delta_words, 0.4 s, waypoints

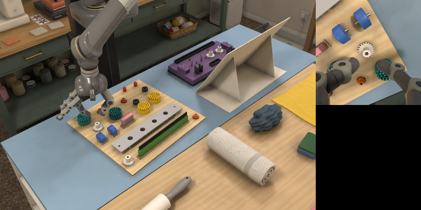R -273 848 996, -6 100 0, -99 -6 -16, 30, tips 0 -28 175, 30 125 157, 0 26 178, -30 122 160. Base. Camera 1808, -3 64 77, 100 4 0

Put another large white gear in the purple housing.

R left 1 down 60 away 2 tipaway 0t500501500i500500500m500500500r500504496 B500500500
